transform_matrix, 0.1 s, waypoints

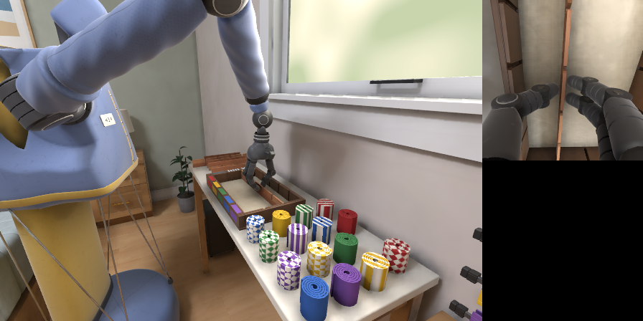R 696 -88 50, -6 -2 -100, -96 -28 6, 10, tips 0 -17 176, 15 16 178, -15 16 178. Base. Camera 530 -929 434, 11 94 -31, 99 -12 -3
matrix: 0.276 -0.959 -0.060 0.696 -0.961 -0.275 -0.015 -0.088 -0.002 0.062 -0.998 0.050; gripper: 0.010; thumb: 0.000 -0.017 0.176; index: 0.015 0.016 0.178; middle: -0.015 0.016 0.178
base: 0.000 0.000 0.000

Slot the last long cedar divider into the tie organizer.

matrix: 0.276 -0.959 -0.064 0.690 -0.961 -0.276 -0.009 -0.073 -0.009 0.064 -0.998 0.099; gripper: 0.012; thumb: 0.000 -0.018 0.176
